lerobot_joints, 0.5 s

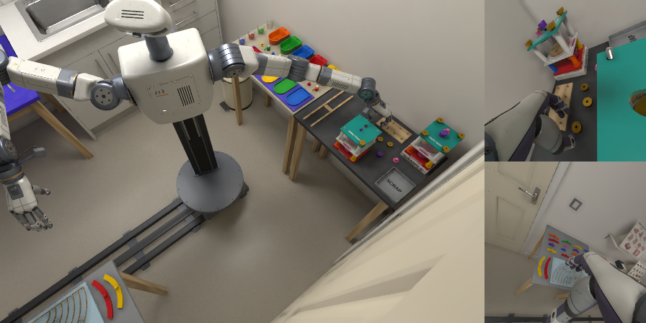R joints 41 123 -41 119 109 -46 8, 391 -487 405, 0 0 -100, 100 0 0, 96, tips 15 -12 123, 21 106 124, 4 106 125, -13 107 122, -28 104 102. L joints -17 56 39 47 56 -44 -2, 267 861 58, 0 0 -100, -58 -82 0, 39, tips 15 -20 124, 24 -74 126, 6 -74 125, -10 -40 66, -22 -39 60. Torso joints 790. Base. Camera 891 60 1276, -46 9 -88, 30 95 -6
{"right_j1.pos": 41.2, "right_j2.pos": 122.8, "right_j3.pos": -40.5, "right_j4.pos": 119.3, "right_j5.pos": 108.8, "right_j6.pos": -46.3, "right_j7.pos": 8.2, "right_grip.pos": 100, "right_thumb_x.pos": 14.9, "right_thumb_y.pos": -12.0, "right_thumb_z.pos": 123.1, "right_index_x.pos": 21.1, "right_index_y.pos": 105.6, "right_index_z.pos": 124.2, "right_middle_x.pos": 3.9, "right_middle_y.pos": 106.3, "right_middle_z.pos": 125.3, "right_ring_x.pos": -12.6, "right_ring_y.pos": 106.7, "right_ring_z.pos": 121.6, "right_little_x.pos": -28.1, "right_little_y.pos": 104.4, "right_little_z.pos": 102.2, "left_j1.pos": -17.1, "left_j2.pos": 56.3, "left_j3.pos": 39.0, "left_j4.pos": 47.5, "left_j5.pos": 55.7, "left_j6.pos": -44.0, "left_j7.pos": -1.9, "left_grip.pos": 40, "left_thumb_x.pos": 15.3, "left_thumb_y.pos": -20.0, "left_thumb_z.pos": 124.3, "left_index_x.pos": 24.0, "left_index_y.pos": -73.8, "left_index_z.pos": 125.8, "left_middle_x.pos": 6.4, "left_middle_y.pos": -73.8, "left_middle_z.pos": 125.4, "left_ring_x.pos": -10.2, "left_ring_y.pos": -40.1, "left_ring_z.pos": 66.3, "left_little_x.pos": -21.6, "left_little_y.pos": -38.8, "left_little_z.pos": 59.8, "t1.pos": 789.9, "forward.pos": 0.0, "left.pos": 0.0, "turn_left.pos": 0.0}

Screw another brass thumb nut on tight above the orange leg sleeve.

{"right_j1.pos": 41.2, "right_j2.pos": 122.8, "right_j3.pos": -40.5, "right_j4.pos": 119.3, "right_j5.pos": 108.8, "right_j6.pos": -46.3, "right_j7.pos": 8.3, "right_grip.pos": 100, "right_thumb_x.pos": 14.9, "right_thumb_y.pos": -12.0, "right_thumb_z.pos": 123.1, "right_index_x.pos": 21.1, "right_index_y.pos": 105.6, "right_index_z.pos": 124.3, "right_middle_x.pos": 3.9, "right_middle_y.pos": 106.3, "right_middle_z.pos": 125.3, "right_ring_x.pos": -12.6, "right_ring_y.pos": 106.7, "right_ring_z.pos": 121.6, "right_little_x.pos": -28.2, "right_little_y.pos": 104.3, "right_little_z.pos": 102.2, "left_j1.pos": -14.9, "left_j2.pos": 55.9, "left_j3.pos": 37.4, "left_j4.pos": 45.2, "left_j5.pos": 55.3, "left_j6.pos": -42.7, "left_j7.pos": -2.4, "left_grip.pos": 40, "left_thumb_x.pos": 15.4, "left_thumb_y.pos": -19.8, "left_thumb_z.pos": 124.3, "left_index_x.pos": 24.0, "left_index_y.pos": -73.8, "left_index_z.pos": 125.3, "left_middle_x.pos": 6.4, "left_middle_y.pos": -74.0, "left_middle_z.pos": 125.2, "left_ring_x.pos": -10.3, "left_ring_y.pos": -40.5, "left_ring_z.pos": 66.1, "left_little_x.pos": -21.3, "left_little_y.pos": -38.7, "left_little_z.pos": 59.8, "t1.pos": 789.8, "forward.pos": 0.0, "left.pos": 0.0, "turn_left.pos": 0.0}
